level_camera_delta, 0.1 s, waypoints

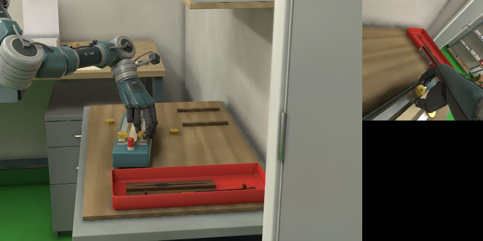R -98 541 1496, 0 100 0, 53 0 -85, 34, tips 14 22 125, 24 72 126, 6 71 125, -10 41 62, -21 39 56. Base. Camera 623, 0 32 95, 100 0 0

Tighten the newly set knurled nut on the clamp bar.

R499498498500432500501t500499499i500500500m500500500r500500501l500500502 B500500500
